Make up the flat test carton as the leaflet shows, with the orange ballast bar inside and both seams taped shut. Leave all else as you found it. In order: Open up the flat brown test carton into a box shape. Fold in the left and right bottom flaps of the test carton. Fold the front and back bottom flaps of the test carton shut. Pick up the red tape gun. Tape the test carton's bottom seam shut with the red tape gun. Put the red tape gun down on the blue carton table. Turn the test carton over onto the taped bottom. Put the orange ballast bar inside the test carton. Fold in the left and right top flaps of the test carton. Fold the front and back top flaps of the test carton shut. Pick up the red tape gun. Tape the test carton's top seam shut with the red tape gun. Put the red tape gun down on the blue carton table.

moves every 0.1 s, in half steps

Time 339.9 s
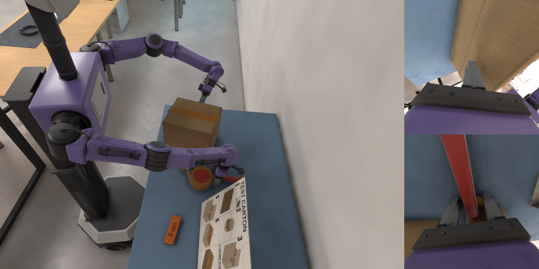C549 R538761400486599503482501402053e475672369 L515725489465577446493440420000e455656526

L500500500
hold
hold
hold
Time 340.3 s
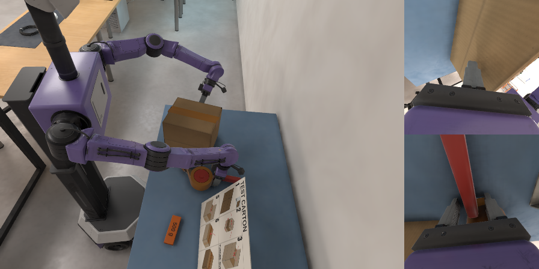C549 R538761400487599503482500402057e475672369 L515725489465576446493440420000e455656526

R496450500
R492402498
R478366501506500504500
R458362505512502507493
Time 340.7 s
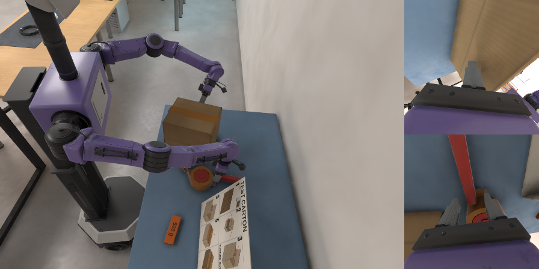C549 R537749400487599503482501402057e476662361 L515725489465576446493440420000e455656526

R435372518523508511500
R416384533533516512460
R399404556543526513460
R392422573551534513480
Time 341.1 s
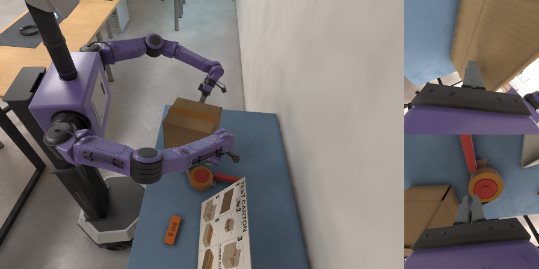C549 R525729405483596521474516405009e472651343 L515725489465576446493440420000e455656526

R389448591555536507500
R390470603554534499500
R397492611553520483500
R407508610550508469500
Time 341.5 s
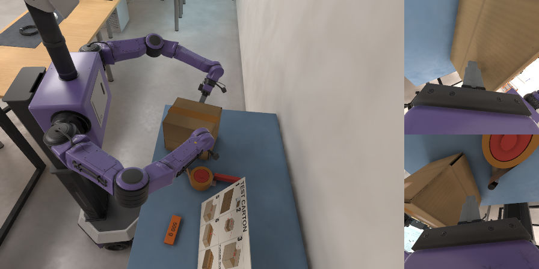C549 R507723420490586551458542420000e464654328 L515725489465576446493440420000e455656526

R435508580538500472500
R463504544
hold
R496500504
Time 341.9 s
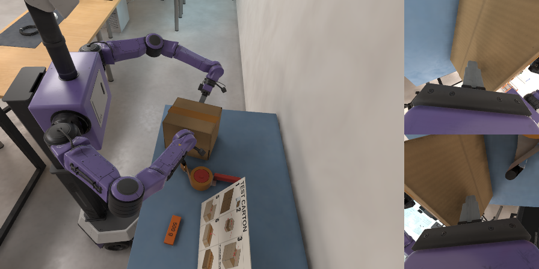C549 R499724430500577564464559428000e461658324 L515724489465576446493440420000e455656526

hold
hold
R503500510 L498500492
R505500520 L495500482
